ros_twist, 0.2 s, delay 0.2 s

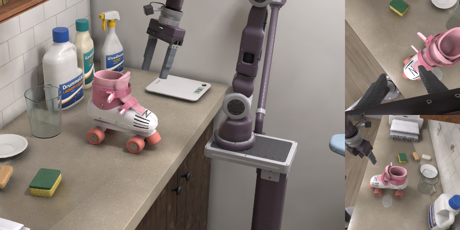R 361 41 282, 17 28 -94, 90 -44 3, 70. Camera -248 1512 964, 31 -83 -46, -93 -36 2

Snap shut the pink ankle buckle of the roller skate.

twist: {linear: {x: 0.050, y: 0.063, z: -0.052}, angular: {x: 0.39, y: -0.40, z: -0.36}}
gripper: {position: 0.000}
